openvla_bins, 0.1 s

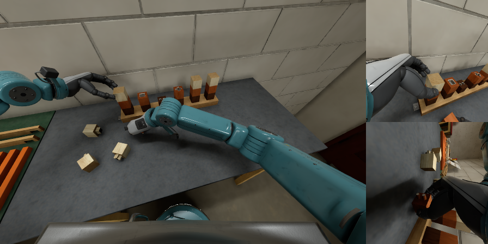R -185 19 529, -27 0 96, -91 33 -26, 38, tips 15 19 125, 21 72 125, 4 72 126. L -273 -120 471, 73 26 63, 23 78 -59, 49, tips 16 -14 124, 22 -78 125, 4 -78 125. Base. Camera 459, 0 -61 -79

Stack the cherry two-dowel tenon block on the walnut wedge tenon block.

128 127 127 128 128 128 61 128 131 127 128 127 128 128 128 128 124 135 115 127 134 144 137 128 128 128 128 128 128 128 128 128 128 128 128
